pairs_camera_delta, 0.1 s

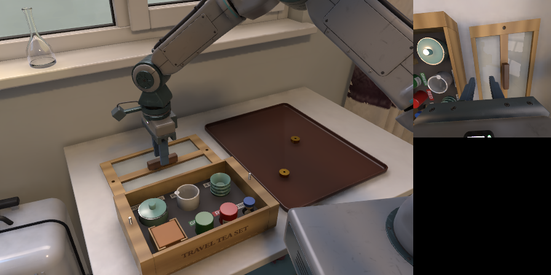R -116 47 835, 1 84 54, -48 -47 74, 32. Base. Camera 594, -1 -84 -55

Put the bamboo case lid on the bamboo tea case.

position x=-8 y=-21 z=+46 rotation rx=+0.4 ry=-0.4 rz=-0.1 | base forward=+0 left=+0 turn_left=+0.0
